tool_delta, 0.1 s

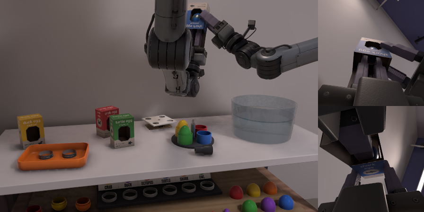R 166 -41 1070, -61 -57 54, -35 -42 -84, 48. L 131 -1 1069, 16 -91 38, 92 0 -38, 16. Base. Camera 371, 0 25 97, 100 0 0

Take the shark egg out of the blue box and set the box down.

R495507502495500494496 L507501499500508500500 B500500500
